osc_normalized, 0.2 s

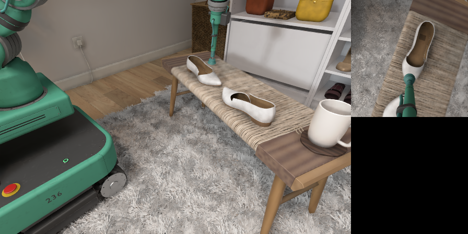R 683 -340 497, 15 13 -98, 98 14 17, 40. Camera 11 -814 805, 57 59 -58, 71 -71 -2

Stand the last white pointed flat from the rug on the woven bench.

[-0.079, 0.037, 0.138, -0.080, -0.070, -0.027, -1.00]
